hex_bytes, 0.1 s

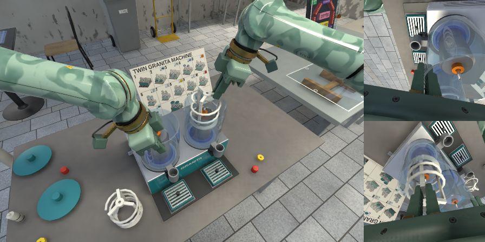R 105 328 400, -30 95 0, 0 1 -100, 8. L -57 388 249, 34 94 7, -26 2 96, 4. Base. Head 0 49. Camera 657, 0 75 66, 100 0 0

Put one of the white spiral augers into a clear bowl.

8358028A3800800800FF6800800800800800800FFC800800800800800
